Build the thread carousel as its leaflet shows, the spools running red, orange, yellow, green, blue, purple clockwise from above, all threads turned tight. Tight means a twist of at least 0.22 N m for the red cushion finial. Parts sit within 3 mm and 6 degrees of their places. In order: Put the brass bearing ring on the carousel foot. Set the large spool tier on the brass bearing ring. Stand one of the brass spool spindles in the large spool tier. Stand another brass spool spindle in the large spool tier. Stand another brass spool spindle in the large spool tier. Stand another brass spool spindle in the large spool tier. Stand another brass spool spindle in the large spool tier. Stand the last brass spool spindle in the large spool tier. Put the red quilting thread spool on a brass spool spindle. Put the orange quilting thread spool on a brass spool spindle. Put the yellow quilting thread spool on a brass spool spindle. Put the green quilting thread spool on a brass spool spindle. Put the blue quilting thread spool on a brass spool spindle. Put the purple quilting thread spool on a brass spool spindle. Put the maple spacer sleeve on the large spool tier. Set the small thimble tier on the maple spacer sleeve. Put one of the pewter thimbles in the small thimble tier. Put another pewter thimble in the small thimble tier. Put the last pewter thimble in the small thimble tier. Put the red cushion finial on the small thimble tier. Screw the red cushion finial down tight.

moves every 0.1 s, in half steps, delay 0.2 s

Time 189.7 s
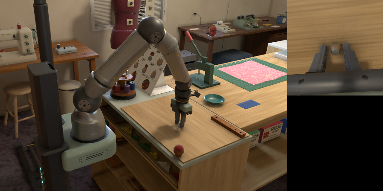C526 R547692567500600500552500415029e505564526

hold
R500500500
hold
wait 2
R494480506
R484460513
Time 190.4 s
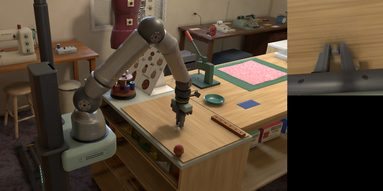C526 R547692567500600500552500415017e505564526

R458454530e462470503
R437456547
R425460558
R419466563
R416470564
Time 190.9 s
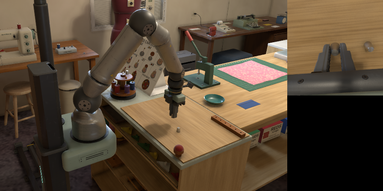C526 R537681575501600500552500415017e497558527

R413472564
R415472566
R418474568e467488524
R421474570e474492524
R423472571
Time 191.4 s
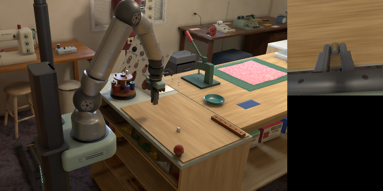C526 R513673593501600500552500415017e484551536

R424472574
R427472576
R430472578
R432474582
R435474586
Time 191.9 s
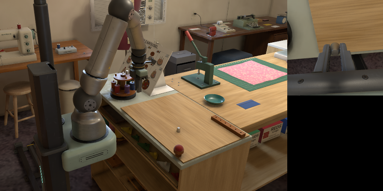C526 R492665613500600500552500415017e477549544

R439474587e506518548
R439472587e507522551
R439474587
R440476585
R445480581
